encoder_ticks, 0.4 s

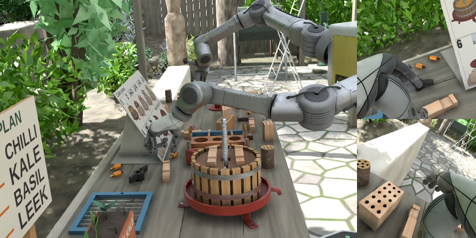R joints 80 112 -117 75 -104 59 -68, 322 -865 80, 15 -9 -99, -51 -86 0, 104, tips 6 -36 117, 25 139 115, 7 140 116, -12 140 111. L joints 74 13 -54 59 57 -58 38, 805 -110 99, -11 -25 -96, -92 39 0, 40, tips 14 -23 134, 26 -79 136, 7 -79 136, -11 -43 71. Torso joints 660. Base. Camera 1258 1135 602, -36 -88 -29, -91 40 -7
2957,3324,717,2900,865,2725,1276,104,6,-36,117,25,139,115,7,140,116,-12,140,111,2887,2197,1439,2723,2697,1386,2484,40,14,-23,134,26,-79,136,7,-79,136,-11,-43,71,660,0,0,2048

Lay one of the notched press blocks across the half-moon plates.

2890,3258,664,2871,895,2628,1340,104,6,-27,125,25,130,123,7,130,123,-12,130,121,2849,2178,1402,2680,2687,1455,2470,39,14,-23,134,26,-78,136,6,-78,136,-11,-43,71,661,0,0,2048
